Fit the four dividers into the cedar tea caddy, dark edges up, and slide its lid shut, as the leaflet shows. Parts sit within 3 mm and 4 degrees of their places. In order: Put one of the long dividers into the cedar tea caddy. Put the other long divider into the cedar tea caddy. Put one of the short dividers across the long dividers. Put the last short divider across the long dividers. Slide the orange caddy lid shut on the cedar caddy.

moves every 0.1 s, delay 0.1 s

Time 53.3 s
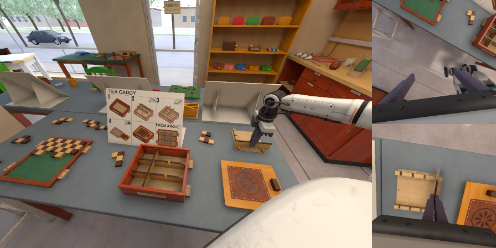C540 R588622357501600500487501401004e623538293 L382557248500600500588500548128e391492173 E471540

R496460498500498500500
R484462495499493500500
R472471490499488500500
R463484488499485500500
R459494486499483500500
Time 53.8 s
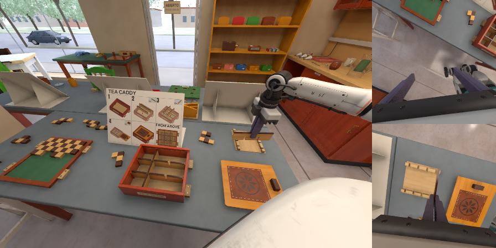C540 R577605354500600500503500400004e623537294 L382557248500600500588500548128e391492174 E471540

R459498485500482500500
R459499486500482501500
R458499486499482501500
R458499486499483500500
R459499486500483500500e483498521
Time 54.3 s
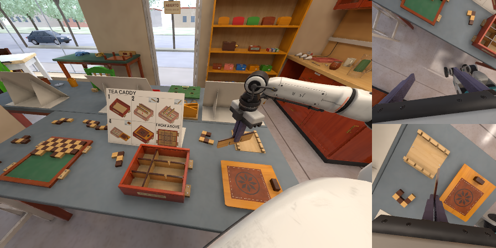C540 R553604346501600500537500407004e615537304 L382557248500600500588500548128e391492174 E471540

R459498485500482501500e481498521
R458498485500482501500e478499522
R458499486500483500500e475500523
R459498486500483500500e472499522
R459498485499482501500e471500521
